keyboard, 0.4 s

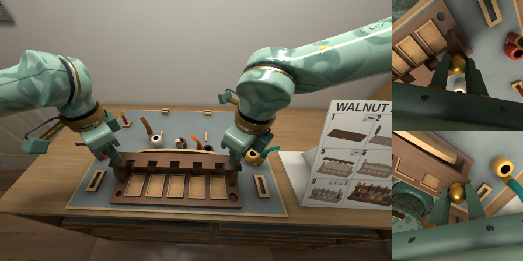R 107 317 200, 0 100 0, 73 0 69, 25. L -218 322 212, 0 100 0, -69 0 73, 25. Base. Camera 455, 0 73 68, 100 0 0

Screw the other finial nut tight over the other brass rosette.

R> e23 x25 L> x25
